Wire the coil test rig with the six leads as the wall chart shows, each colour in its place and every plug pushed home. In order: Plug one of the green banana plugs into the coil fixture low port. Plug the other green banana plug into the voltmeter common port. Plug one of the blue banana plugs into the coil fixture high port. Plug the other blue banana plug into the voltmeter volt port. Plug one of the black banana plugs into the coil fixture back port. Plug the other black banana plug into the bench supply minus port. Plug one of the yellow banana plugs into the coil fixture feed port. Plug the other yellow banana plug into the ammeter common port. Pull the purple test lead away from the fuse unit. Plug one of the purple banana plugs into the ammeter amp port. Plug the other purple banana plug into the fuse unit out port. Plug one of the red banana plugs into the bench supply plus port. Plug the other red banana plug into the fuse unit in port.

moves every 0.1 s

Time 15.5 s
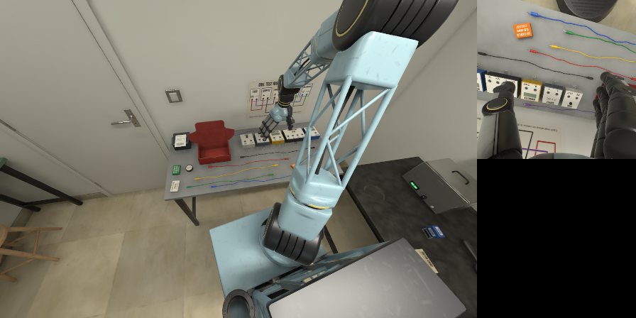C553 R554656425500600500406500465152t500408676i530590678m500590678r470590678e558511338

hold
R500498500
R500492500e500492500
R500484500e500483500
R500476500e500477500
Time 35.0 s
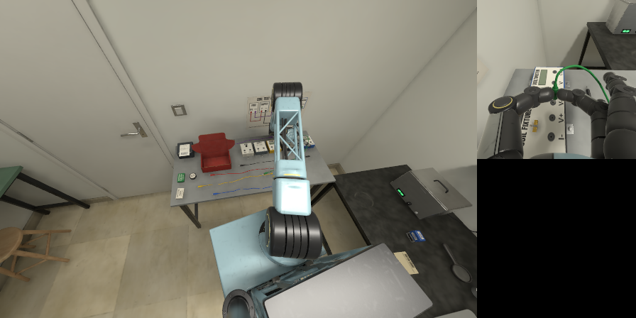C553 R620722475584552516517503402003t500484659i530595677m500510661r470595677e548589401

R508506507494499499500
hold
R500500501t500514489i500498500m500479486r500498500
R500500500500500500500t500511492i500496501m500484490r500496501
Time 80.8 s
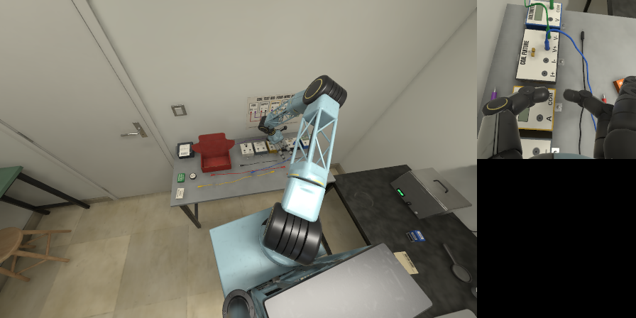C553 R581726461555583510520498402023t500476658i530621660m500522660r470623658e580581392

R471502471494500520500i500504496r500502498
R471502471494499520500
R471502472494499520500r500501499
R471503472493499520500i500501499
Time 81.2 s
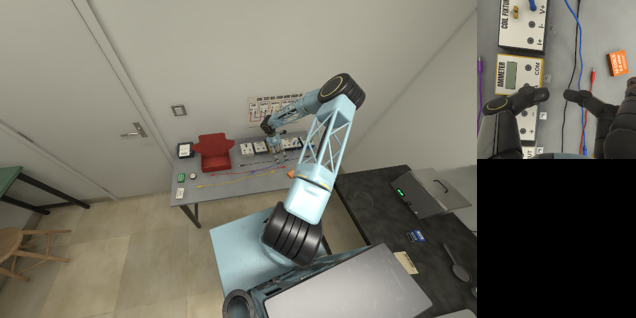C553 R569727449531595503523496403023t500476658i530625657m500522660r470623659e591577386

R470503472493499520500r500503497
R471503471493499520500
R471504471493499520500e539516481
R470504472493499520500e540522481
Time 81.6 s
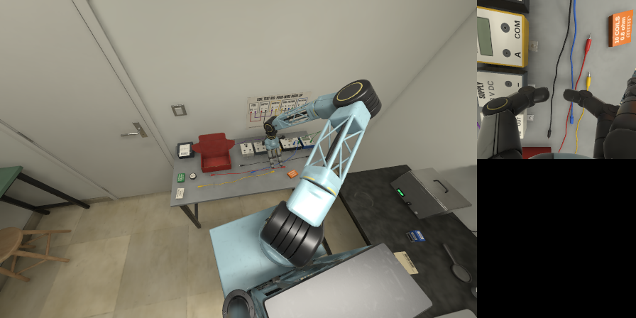C553 R558728439510599496525493404023t500476658i530625657m500522660r470622659e604579379

R470504472493498520500
R470503472493498520500
R471503472493498520500
R471503472493498519500
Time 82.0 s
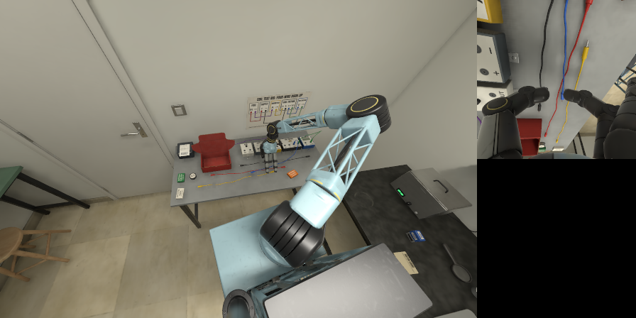C553 R545728428485598486530492405023t500476658i530625657m500522660r470622659e618589372

R470504473493498519500
R470505473492498519500
R472507474493498518500
R479513480494499514500
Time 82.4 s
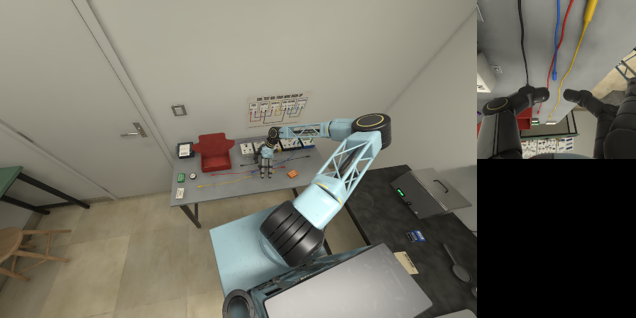C553 R532730416460589476536491407023t500476658i530625657m500522660r470622659e628604367

R485518486496500510500
R492519493498500506500
R497516497
R500509500
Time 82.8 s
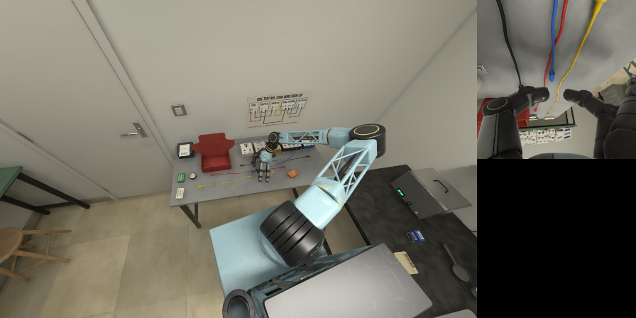C553 R529737413454585473537490407023t500476658i530625657m500522660r470622659e630615366

hold
hold
hold
R497505499
R494511499500500499500
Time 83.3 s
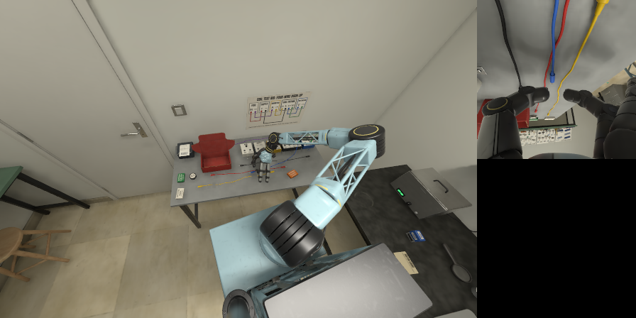C553 R529738413454585473537491407023t500476658i530625657m500522660r470622659e630616366

R492517499
R493519499
R496518499
R499512500
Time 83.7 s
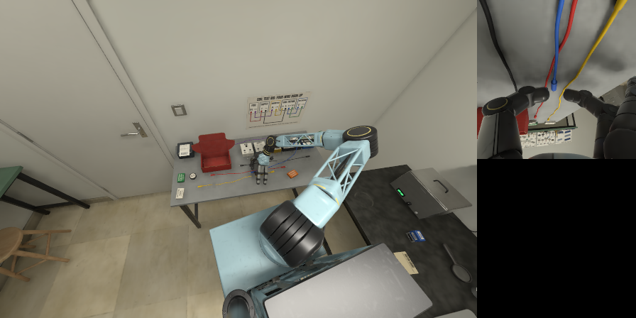C553 R527745413455585473537490407023t500476658i530625657m500522660r470622659e628620369

R500506500
hold
hold
hold
R500501500
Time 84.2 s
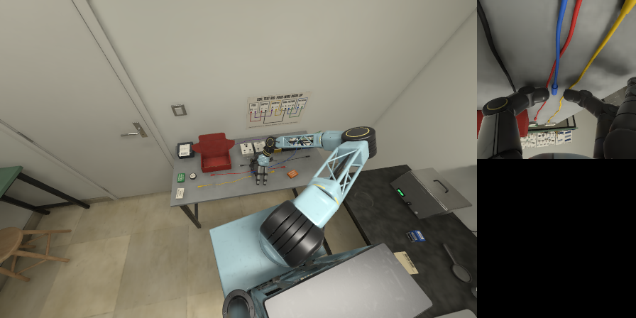C553 R527747413455585473536490407023t500476658i530625657m500522660r470622659e627621369

R500502500
R500504501
R500505500
R500500500
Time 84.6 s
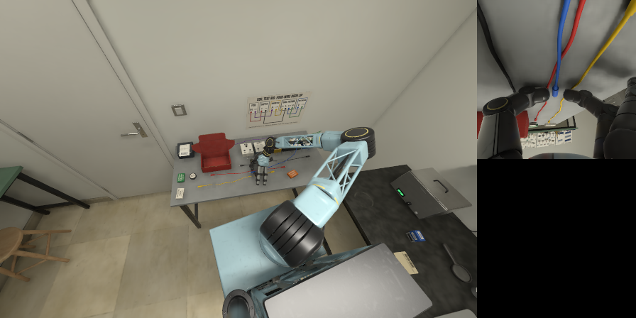C553 R527748413455585473536490407022t500476657i530625657m500522660r470622659e627622369

hold
hold
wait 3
Rm500499500r500502498
R501501500t500504500m500496500
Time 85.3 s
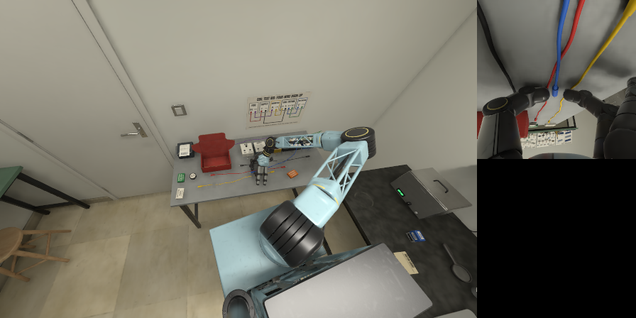C553 R527747413455585473536490407022t500476658i530625657m500522660r470622660e627622369

R501502499t500505500m500495500
R501502499m500495500r500503497
Rt500504500m500495500
Rm500495500
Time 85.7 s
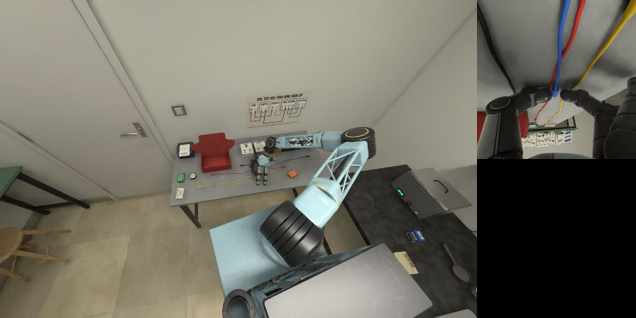C553 R527748413455585474536491407012t500480658i530625657m500516660r470621660e627622369

Rt500503500m500495500
Rt500503500m500495500
Rt500504500m500495500
Rt500504500m500495500
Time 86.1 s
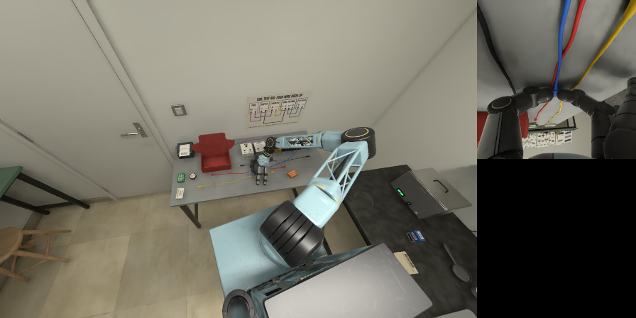C553 R527748413455585474536491407005t500483658i530625657m500511661r470621661e627622369

Rt500501501m500498500
Rt500506497i500496503m500489493r500502498
Rt500513493i500493506m500479486r500499501
Rt500517489i500493506m500473480r500495504
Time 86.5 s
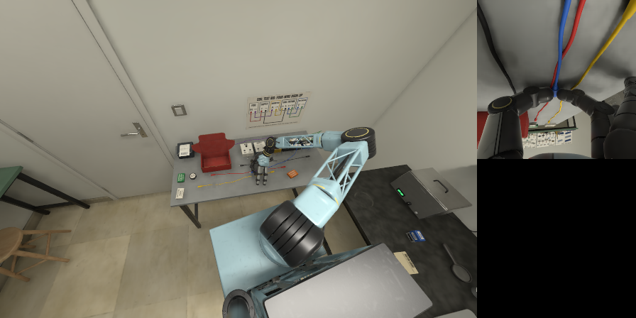C553 R527748413455585474536491407004t500483658i530620660m500510661r470619662e627622369

Ri500492506r500493505
Rt500518489i500492506r500492506
Ri500492506m500472480r500492506
Ri500492505r500492505
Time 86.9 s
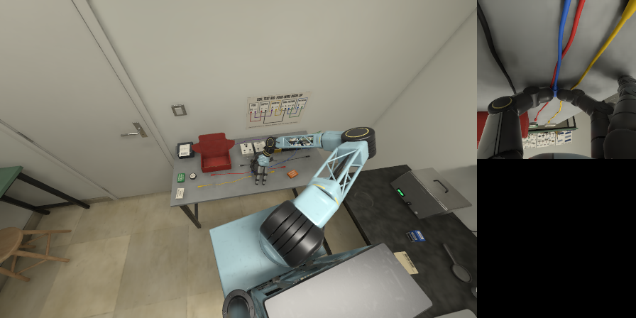C553 R527747413455585473536490407004t500483659i530614665m500510661r470610669e627622369

Ri500492505r500495503
Ri500492505
R499500499i500492505r500496502
R499497500
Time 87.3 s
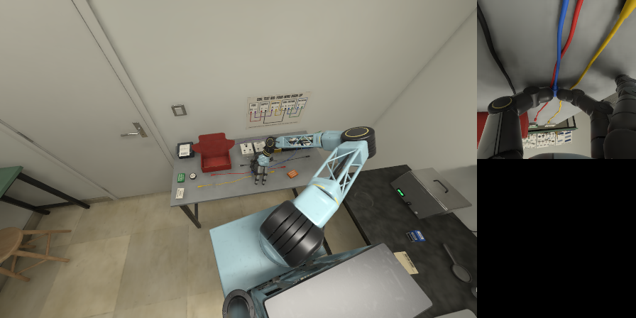C553 R527747413456585473536490407003t500483659i530610668m500510661r470604672e627622369

R499491500i500492505r500495503
R500484501501500500500t500519488i500492505r500496502
R502476501501501499500i500492505r500496502
R507473504502502498500i500491504m500472479r500498501
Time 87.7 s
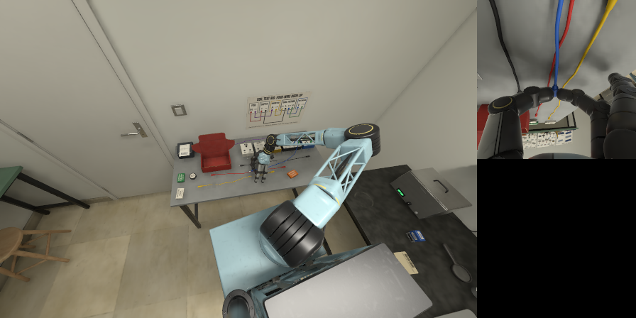C553 R528740413456586474535490407003t500483659i530601674m500510661r470599675e628617368

R515476509504504495500i500494503r500498501
R524482514506506491500
R531487518507508488500i500498501
R536490521509509487500
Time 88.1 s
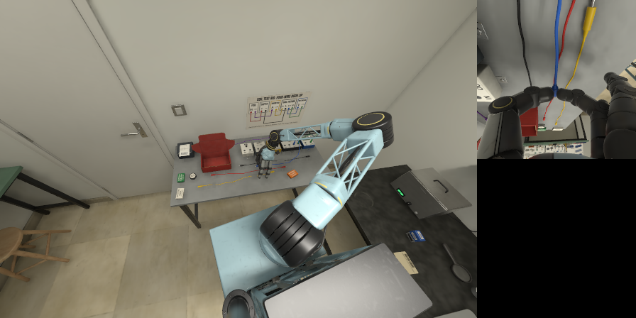C553 R536734418464592484528494404003t500483659i530596676m500510661r470598675e628602367

R538491522509510486500
R538491522509510485500
R537492522509510484500
R538492522510509484500
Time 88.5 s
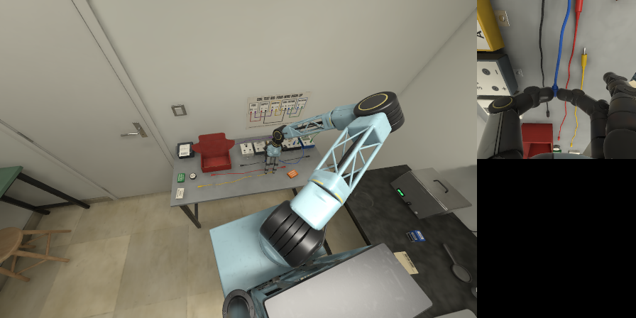C553 R553731429484599501512503401003t500483659i530595676m500510661r470598675e620583368

R539491523509509484500
R539491523508509483500
R539491524507508482500e464473514
R539492524507507482500e466480514
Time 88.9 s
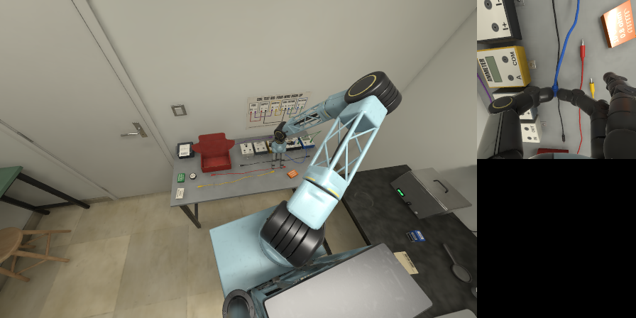C553 R570727438506599513502513401003t500483659i530595676m500510661r470598675e608569372

R540492524507507482500e468486515
R540491525507507481500e469491516
R539492525506508481500
R539492525506508481500
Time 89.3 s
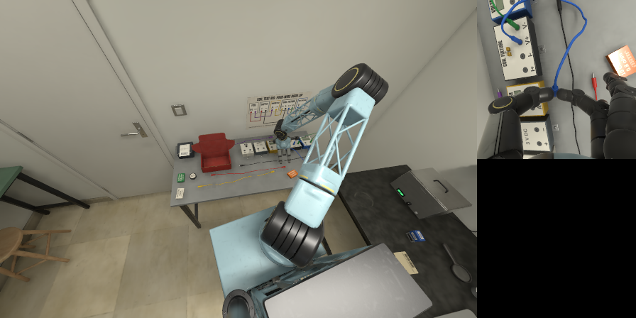C553 R586724448531593519495522402003t500483659i530595676m500510661r470598675e597565377

R541492526505507480500
R542492526503505480500
R542493526502505479500
R543493526501505479500
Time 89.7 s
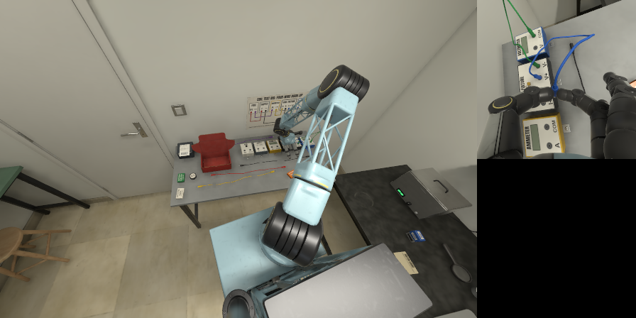C553 R603721459555581520495527404003t500483659i530595676m500510661r470598675e587569384

R542493527501505479500e481527521
R542493527500505479500
R541496525499504480500
R539499524497503483500
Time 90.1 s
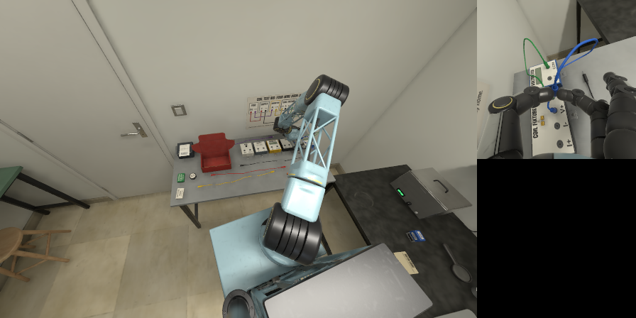C553 R621718470575564515496528404003t500483659i530595676m500510661r470598675e581580391

R534505521492502487500
R531510518487501491500
R526514516484500494500
R522515514484500495500
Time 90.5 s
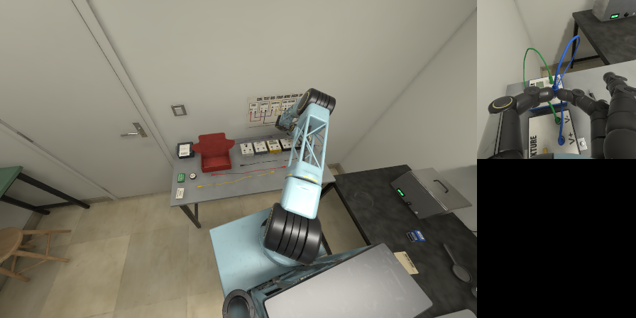C553 R633721477582557503497510401003t500483659i530595676m500510661r470598675e579596397

R517512510487500496500
R512509506491500498500
R506504503496499499500
hold
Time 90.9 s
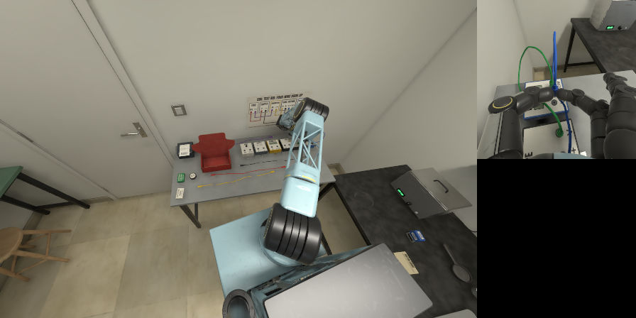C553 R638725480584555497497500400003t500483659i530595676m500510661r470598675e578607399

hold
hold
hold
R499503499
R499506499
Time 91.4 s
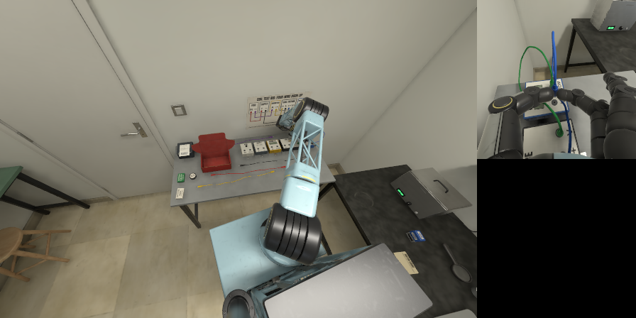C553 R637725480584554498498500400003t500483659i530595676m500510661r470598675e578607399

R498512499501501501500
R499514499
R499515499501501501500
R501512499
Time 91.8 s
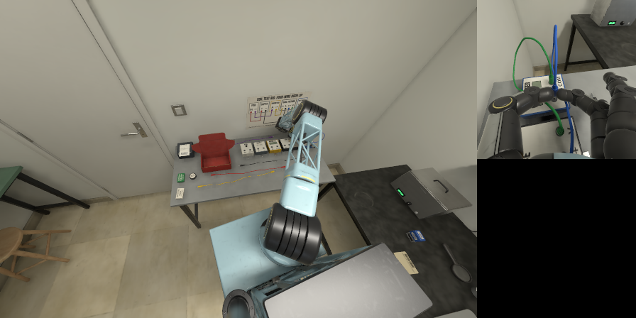C553 R637730479583555497496501400003t500483659i530595676m500510661r470598675e578611399

R501509500
R501506500
R500505500500500501500
R499504499500500502500
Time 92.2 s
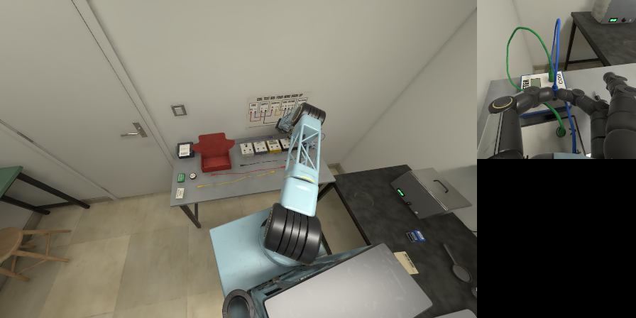C553 R637733479583556497496501400003t500483659i530595676m500510661r470598675e578614399

R499503499500500505500
R499503499500500508500
R500502499500500510500
R500502499500500509500
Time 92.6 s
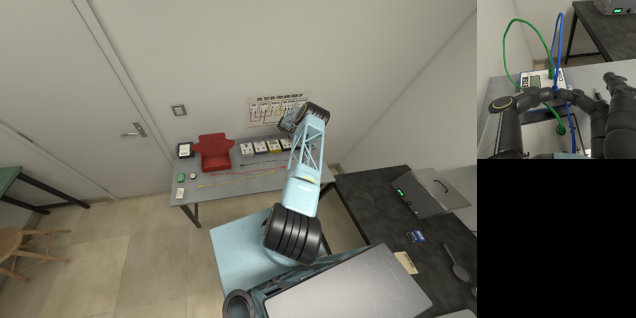C553 R637734479578563497496501400003t500483659i530595676m500510661r470598675e582611398

hold
hold
R499502499500500501500
hold
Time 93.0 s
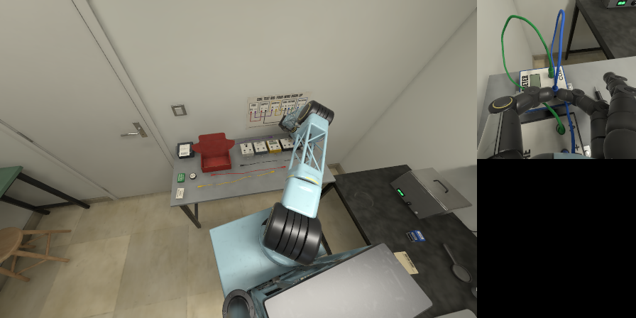C553 R637734479575566498496501400003t500483659i530595676m500510661r470598675e584610397

hold
hold
hold
hold
hold
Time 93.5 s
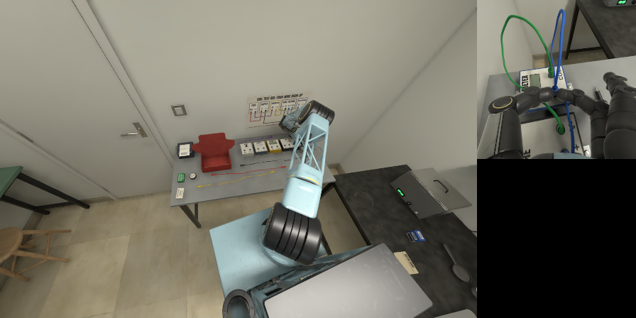C553 R637734479574567498496501400003t500483659i530595676m500510661r470598675e584610397

R500503500
R500504500
R499505499
R499505499
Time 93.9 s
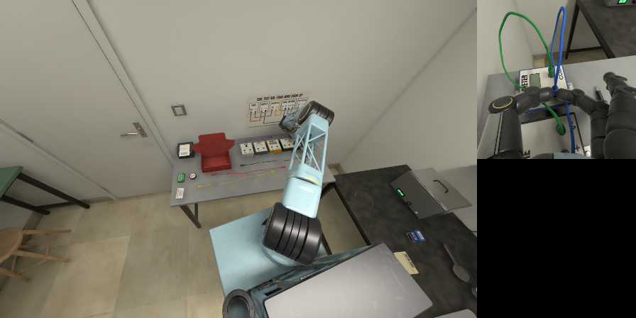C553 R637735479574567498496501400003t500483659i530595676m500510661r470598675e584610397

R499505499
R500507499
R500509499
R499510499
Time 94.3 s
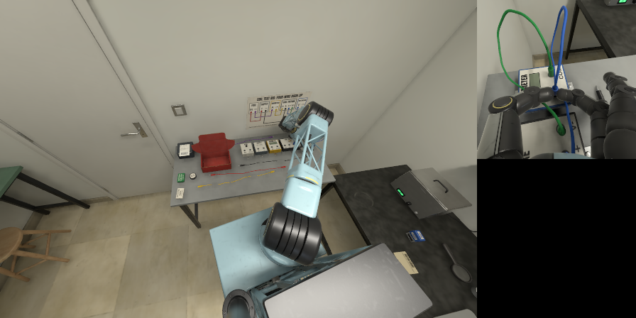C553 R637735480575567498496502400003t500483659i530595676m500510661r470598675e584611397

R499512499
R500511499
R500509499
hold
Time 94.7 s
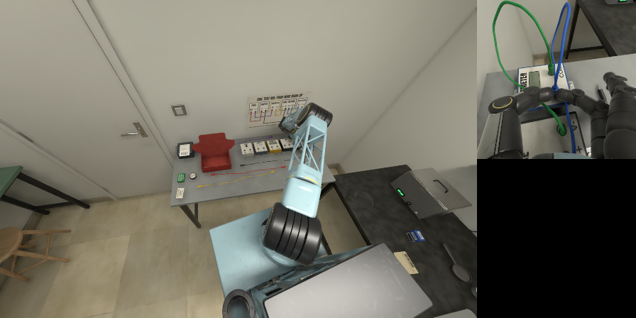C553 R637737480575567498496502400003t500483659i530595676m500510661r470598675e584613398

hold
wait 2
R500505499t500517489i500503499m500474482r500502499
Rt500507495i500514492m500489491r500512493
R500504499t500496499i500521488m500506497r500516490
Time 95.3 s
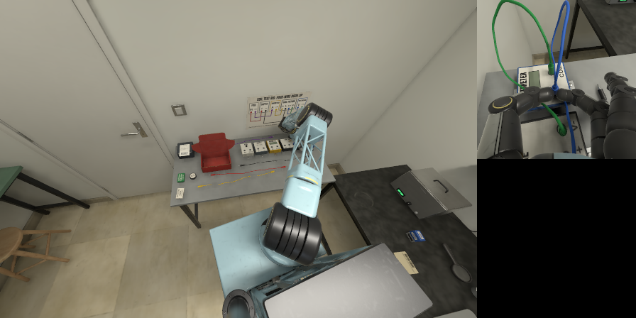C553 R637737480575567498496502400003t500483659i530599675m500510661r470601674e584613397

R500503499t500492499i500521487m500512499r500522485
Rt500492499i500518487m500514500
R500498500t500492500m500510502r500511491
R497497500m500506501
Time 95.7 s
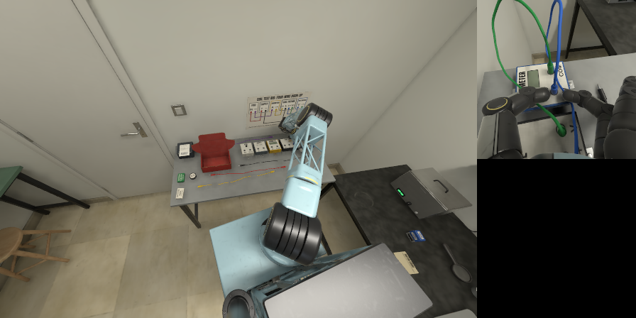C553 R637738479574567498496501400023t500476658i530622659m500522660r470622659e584613397

R493495501t500496500m500501501
R488491501t500498500r500504496
R484485502t500501500m500499500
R482474504t500503500i500501499
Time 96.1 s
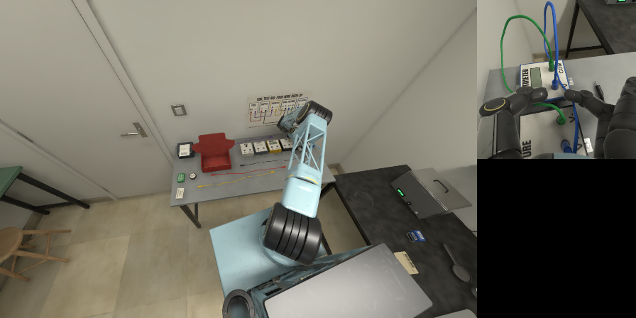C553 R633735480574567498496501400027t500473658i530624658m500523660r470621660e582610397

R480465505
R475464502500500502500t500503500
R467470497500500505500i500502498
R458482490499500508500
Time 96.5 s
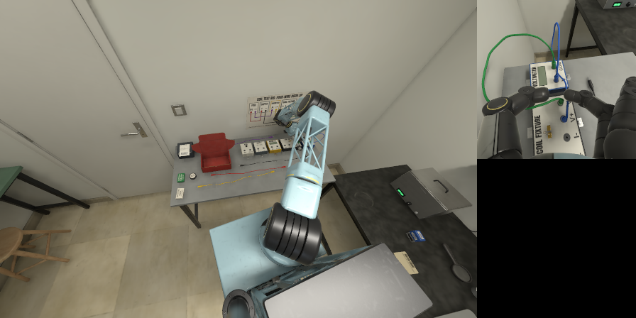C553 R622721480573569499497501400024t500476658i530623659m500523660r470622660e580597396

R451493484499500511500
R447501481499501512500
R447502480500501513500t500499500
R446503480499501513500
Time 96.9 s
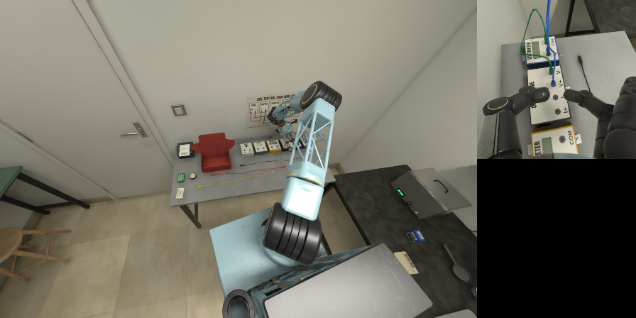C553 R604720474563578498497500400023t500476658i530623659m500523660r470622660e580586394

R447502480499500513500
R446503480500500514500
R448503480500501515500e512488491
R451504479501501517500
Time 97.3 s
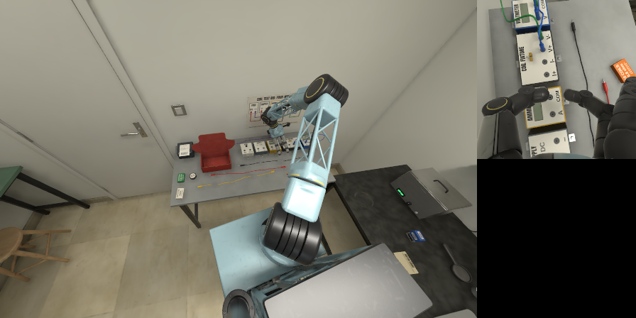C553 R580721465546589499497500400024t500475658i530623659m500523660r470622660e582580391

R454504480501501519500
R455505480502501521500
R456505479502501522500
R456506479502501522500
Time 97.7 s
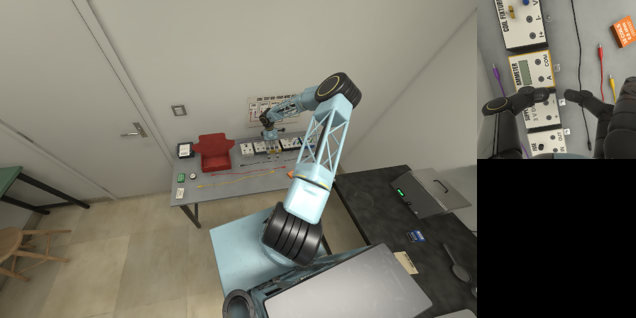C553 R561723457522598501496502400024t500475658i530623659m500523660r470622660e590577386

R456506479502501522500
R455506478502502522500
R455506478502502521500
R454507476502504519500e526515489
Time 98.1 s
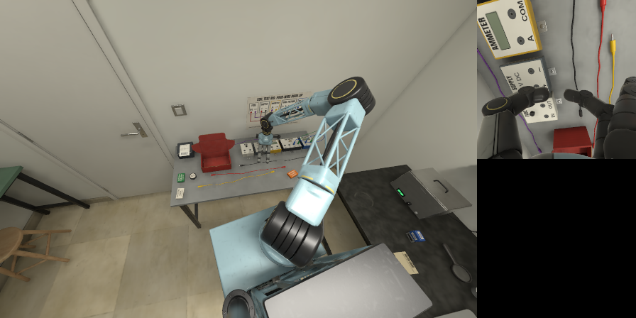C553 R542725448495600504493503400024t500475658i530623659m500523660r470622660e600578381

R453508475501506517500e519514493
R452508472499509515500
R451507471498510514500
R451509470498510513500
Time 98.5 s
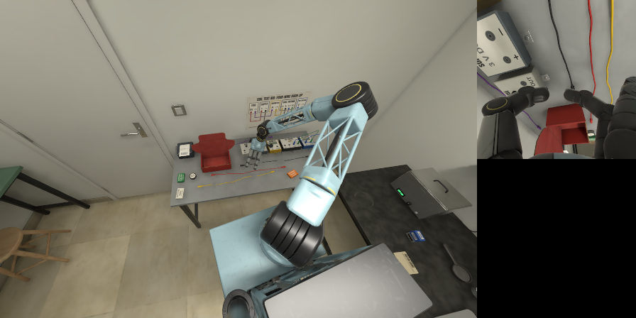C553 R523727437475597505482500402024t500475658i530623659m500523660r470622660e604582380

R453510472498509512500
R463515478498508509500
R474519484498506507500
R486521491
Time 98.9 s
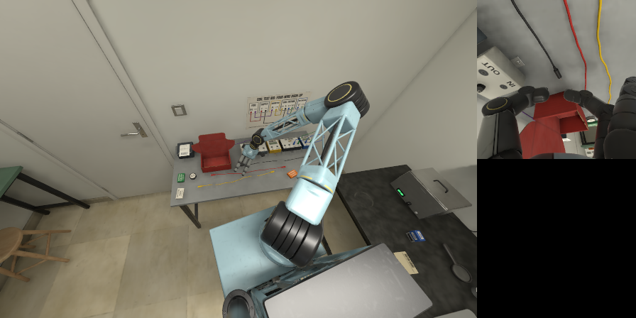C553 R508732428465593506472495404024t500475658i530623659m500523660r470622660e599584384

R495518496
R500510500
hold
hold
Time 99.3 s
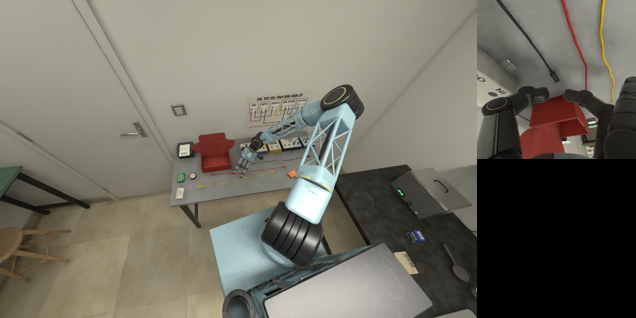C553 R506737427463593506470494405024t500475658i530623659m500523660r470622660e598587386

hold
hold
R499506500500502500500
R498512501500503500500
R498518502501504500500
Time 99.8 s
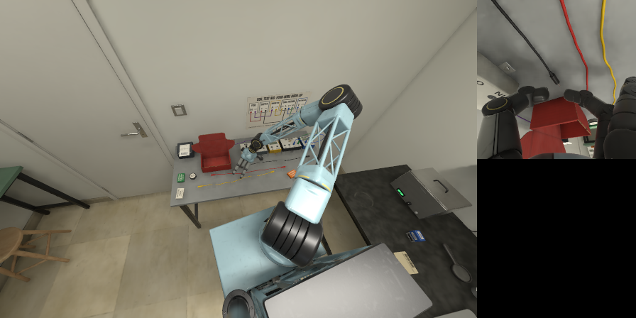C553 R506740427463593506468494405024t500475658i530623659m500523660r470622660e596588387

R498519502501504500500
R499516501
R500511500
R501505500
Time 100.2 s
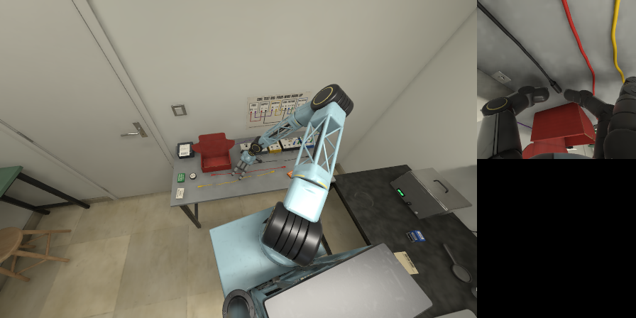C553 R505746428463592508465494407024t500475658i530623659m500523660r470622660e590589390

hold
R499500500
hold
R500500500
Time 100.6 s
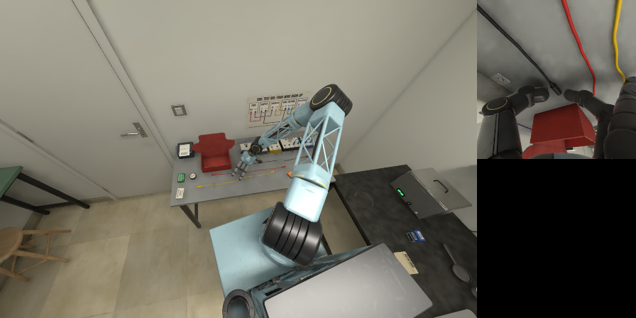C553 R505747427463592508465494406024t500475658i530623659m500523660r470622660e589589391

R501500500
R501502500
R501505500
R501505500
